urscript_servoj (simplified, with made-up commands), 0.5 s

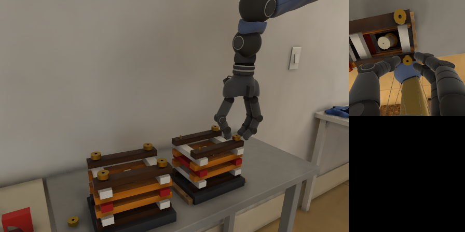R joints 126 49 -127 132 -69 11 -73, 579 -274 183, 1 0 -100, -49 -87 -1, 32, tips 0 -28 176, 15 27 178, -15 27 178. Torso joints 631. Base. Camera 261 379 456, 63 -72 -31, -75 -66 2
servoj([2.1918, 0.8539, -2.2133, 2.2965, -1.1970, 0.1848, -1.2750])
rq_move(201)
set_thumb([0.000, -0.028, 0.176])
set_index([0.015, 0.027, 0.178])
set_middle([-0.015, 0.027, 0.178])
set_torso([0.631])
set_base([0.000, 0.000, 0.0000])

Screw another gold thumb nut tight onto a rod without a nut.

servoj([2.2073, 0.8456, -2.2321, 2.2986, -1.1855, 0.1943, -2.2351])
rq_move(209)
set_thumb([0.000, -0.024, 0.176])
set_index([0.015, 0.022, 0.178])
set_middle([-0.015, 0.023, 0.178])
set_base([0.000, 0.000, 0.0001])
